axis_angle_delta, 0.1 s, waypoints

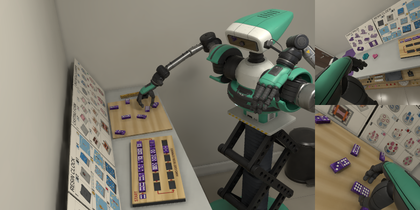R 304 -561 45, 2 0 -100, 84 -54 2, 36, tips 15 21 124, 24 72 125, 7 73 125, -10 40 66, -21 39 59. L 340 332 419, 3 -1 -100, -100 -1 -3, 96, tips 15 12 123, 21 -106 124, 4 -106 125, -13 -107 122, -28 -104 102. Base. Camera 1195 1042 992, -46 -76 -46, -84 54 -7

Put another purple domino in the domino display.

right position: -0.1 0.1 -1.0; gripper: 3.7; thumb: 0.0 0.0 0.0; index: 0.0 -0.1 0.0; middle: 0.0 0.0 0.0; ring: 0.0 0.0 0.0; little: 0.0 0.0 0.0
left position: 0.0 0.0 0.0
base: 0.0 0.0 0.0
